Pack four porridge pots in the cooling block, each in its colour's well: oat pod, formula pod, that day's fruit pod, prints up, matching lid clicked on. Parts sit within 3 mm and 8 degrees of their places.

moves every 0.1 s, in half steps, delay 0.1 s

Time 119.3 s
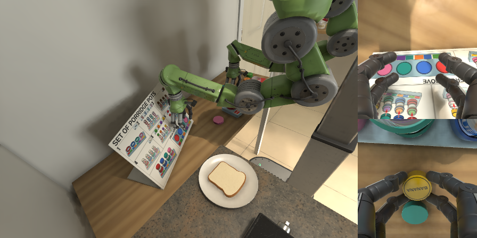C542 R560655483500600500428500430024t519480645i518520645m482519645r482480646e623607440 L479641399506600497457500410060t519538646i518462646m482463646r482538646e545595371

R558410492
R579428490
R593446487t500506498m500489496r500513495
R602466486i500489496m500491496r500512496
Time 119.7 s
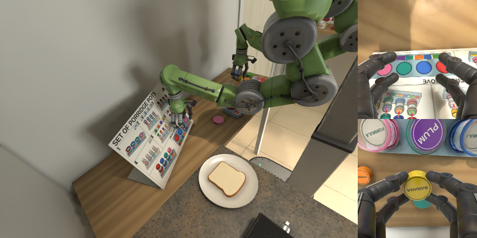C542 R573638482499600501428500430023t519481646i518520646m482518646r482481646e632598433 L479641398506600497457500410060t519538646i518462646m482463646r482538646e545595371

R602482486t500504498i500490497m500492497r500511496
R582500490i500491497m500493498r500510497
R555510492m500493498
R527510495t499506498i500488496m500490496r500513495
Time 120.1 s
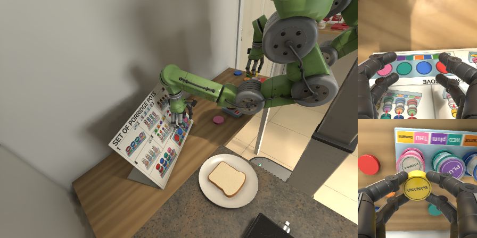C542 R591635479499600500428499430024t519480645i518520646m482519646r482480646e640596423 L479641398506600497457500410060t519538646i518462646m482463646r482538646e545595371

Rt499507498i500487496m500489496r500514495
hold
hold
R503510500
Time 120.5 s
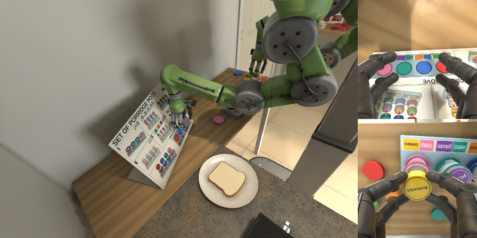C542 R593636479500600500428500430024t519480645i518520646m482519645r482480646e640596423 L479641399506600497457500410060t519538646i518462646m482463646r482538646e545595371

R503520500t500506498i500490497m500491497r500511496
R501526499t500502499i500497499m500497499r500504499
R501526499t500499500i500501500m500501500r500499500
R501518499t500498500i500501500m500501500r500499500
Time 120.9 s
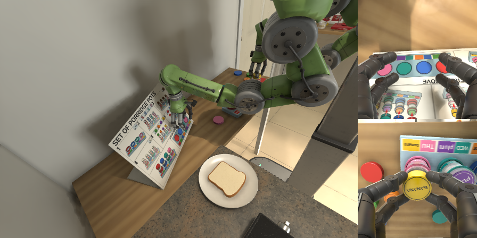C542 R593640479500600500428500430025t519479645i518520646m482519646r482480646e641599422 L479641398506600497457500410060t519538646i518462646m482463646r482538646e545595371

R501506499500500500500t500498500i500502500m500502500r500498500
R501502499t500498500i500502500m500502500r500498500
Rt499494500i500507500m500507500r500493500
Rt499492501i500508501m500510501r500490501
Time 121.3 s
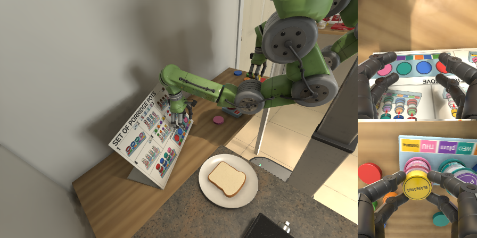C542 R593642479500600500428500430031t519476646i518523646m482521645r482478646e641600422 L479641398506600497457500410060t519538646i518462646m482463646r482538646e545595371

R503498500t499494501i500507501m500511501r500489501
R499488504t500498501i500503501m500505501r500494501
R490478510i500501500r500499500
R471480528500496500500m500499500
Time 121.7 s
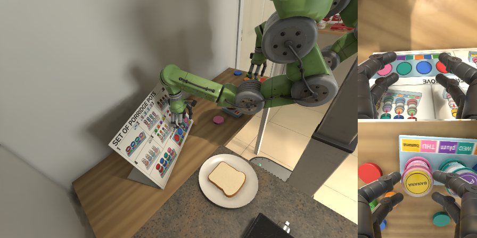C542 R593641480500600500428500430044t518470647i518530647m482531646r482468647e640599424 L479641399506600497457500410060t519538646i518462646m482463646r482538646e545595371

R452492545500492500500r500502500
R436516558500490500500
R435538562500490500500r500501500
R449556556501492501500
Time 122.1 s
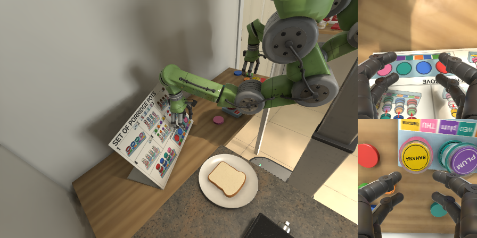C542 R582642489501600499432500426044t519470647i518530647m482530646r482470646e629600436 L479641398506600497457500410060t519538646i518462646m482463646r482538646e545595371

R471562550503492503500
R510554545503492503500
R542538546501492501500
R563522552501492501500
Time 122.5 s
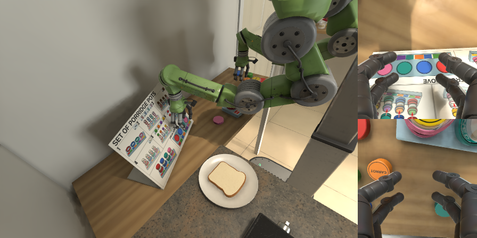C542 R578653500501600499437500422044t519470647i518530647m482530646r482470646e625606442 L479641399506600497457500410060t519538646i518462646m482463646r482538646e545595371

R569510555501490501500
R553510543
R529514525
R512510508
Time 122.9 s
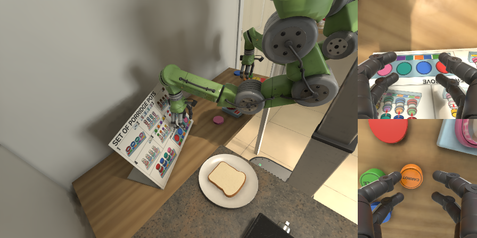C542 R590656510500600499441499419044t519470647i518530647m482530646r482470646e626606444 L479641399506600497457500410060t519538646i518462646m482463646r482538646e545595371

R504502501
hold
hold
hold
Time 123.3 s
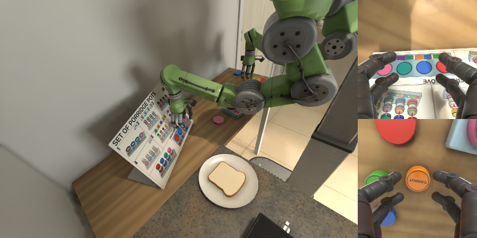C542 R591657511500600500441500419044t519470647i518530647m482530646r482470646e626606444 L479641398506600497457500410060t519538646i518462646m482463646r482538646e545595371

R501514499501498501500
R501528499t500503500i500497500m500497500r500503500
R501528499t500505500i500495500m500495500r500505500
R500520500t500505500
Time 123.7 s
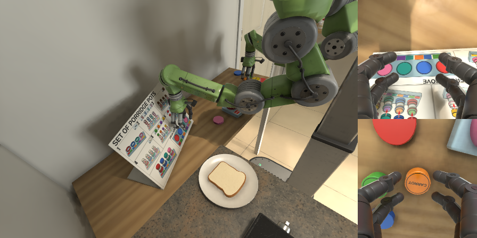C542 R591661511500600500442500419041t519472647i518529647m482529646r482471646e626608443 L479641399506600497457500410060t519538646i518462646m482463646r482538646e545595371

R501512499t500505500i500495500m500495500r500505500
R501506499t500505500i500495500m500495500r500505500
R501502499i500495500r500505500
Rt500503499i500496499m500496499r500504499
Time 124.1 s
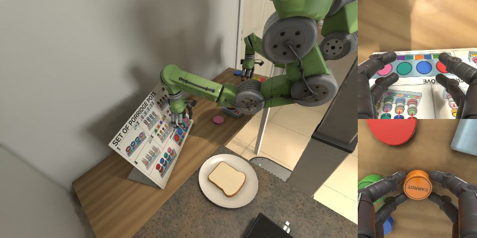C542 R591664511500600500442500419029t519478647i518523647m482523646r482477646e626609443 L479641399506600497457500410060t519538646i518462646m482463646r482538646e545595371

R501500499t500507497i500491497m500491497r500508497
R501498499t500509497i500487496m500487496r500512496
R500486497i500488496
R494468494t500508497i500488496r500512496
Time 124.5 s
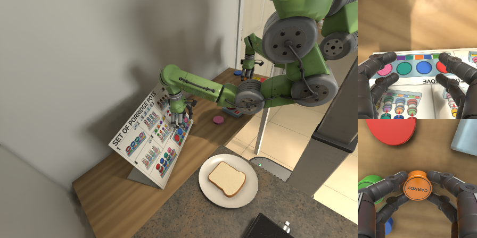C542 R591663511500600500442500419024t519480646i518520646m482520646r482480646e626609443 L479641399506600497457500410060t519538646i518462646m482463646r482538646e545595371

R477448484500502500500t500506498i500492497m500492497r500509497
R457434470500504500500t499504499i500493498m500494498r500507498
R438434455500506500500t499505499i500492498m500493498r500509498
R428444442499506499500t499506498i500490497m500492498r500510497
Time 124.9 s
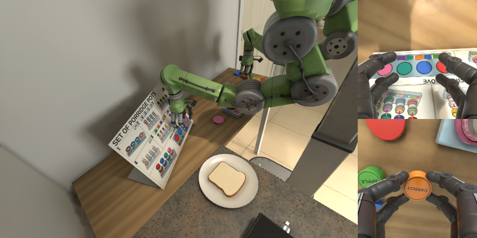C542 R584652507500600501440500420023t519481646i518520646m482520645r482480646e625605443 L479641399506600497457500410060t519538646i518462646m482463646r482538646e545595371

R428452431499508499500m500491497r500511496
R432456421499508501500t500505498i500491497m500492498r500509497
R441462411499508501500t500504499i500492498m500494499r500507498
R453466405499508501500t500503499
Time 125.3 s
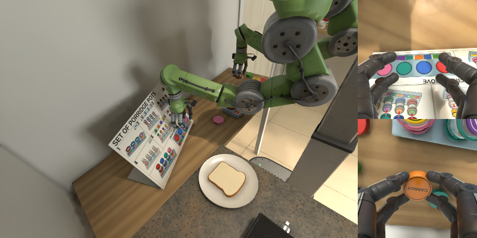C542 R569642492500600501436501423022t519482646i518520646m482519645r482480646e623602440 L479641399506600497457500410060t519538646i518462646m482463646r482538646e545595371

R465472398497510500500i500493498m500495498r500506498
R478476393497508500500t500502499i500494498m500496498
R489482390497508500500t500501500i500495499m500498499r500505499
R499488394499508501500r500504499
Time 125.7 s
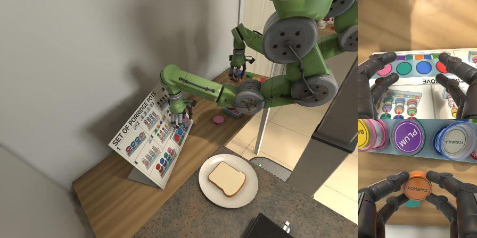C542 R562637470501600501431501427023t519481646i518520646m482519645r482480646e627600435 L479641398506600497457500410060t519538646i518462646m482463646r482538646e545595371

R505494416499506501500t499503499i500493498m500496499r500507498
R507502443497504500500
R505504472i500494498
Rr500506499
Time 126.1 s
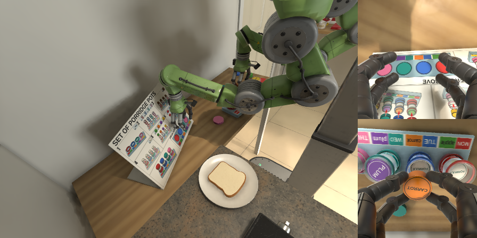C542 R563636455500600501428501430024t519480646i518520646m482520646r482480646e632601433 L479641398506600497457500410060t519538646i518462646m482463646r482538646e545595371

R503500497
Ri500493498m500493498r500507498
R503500500e503494500
R503508500m500494498e504496498
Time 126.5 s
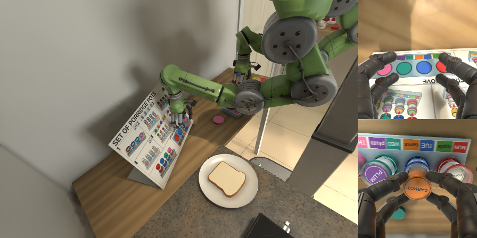C542 R563636454500600500428500430024t519480646i518520646m482520646r482480646e632601433 L479641399506600497457500410060t519538646i518462646m482463646r482538646e545595371

R504518498t500503499i500495498m500495499r500505498
R503526497t500501500i500498500m500498500r500502500
R501526499t500499500i500501500m500501500r500499500e506510497
R501518499t500498500i500501500m500501500r500499500
